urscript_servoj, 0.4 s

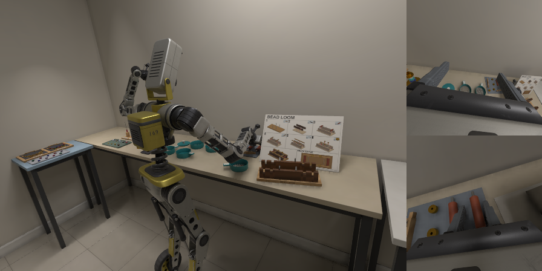R joints 39 15 -35 71 -163 51 20, 659 -141 45, 73 14 -67, 18 -98 0, 40. L joints -26 83 101 127 98 -97 -139, 298 384 525, 90 -4 -43, 4 -98 18, 110. Torso joints 467. Base. Camera -473 -974 592, 59 75 -31, 76 -64 -11
servoj([0.6751, 0.2626, -0.6146, 1.2409, -2.8443, 0.8968, 0.3544]) # right
rq_move(163) # right
servoj([-0.4549, 1.4411, 1.7611, 2.2223, 1.7172, -1.6870, -2.4263]) # left
rq_move(0) # left
set_torso([0.467])
set_base([0.000, 0.000, 0.0000])

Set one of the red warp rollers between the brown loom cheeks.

servoj([0.6680, 0.2489, -0.6216, 1.1693, -2.8516, 0.8256, 0.3460]) # right
set_base([0.000, 0.000, 0.0001])
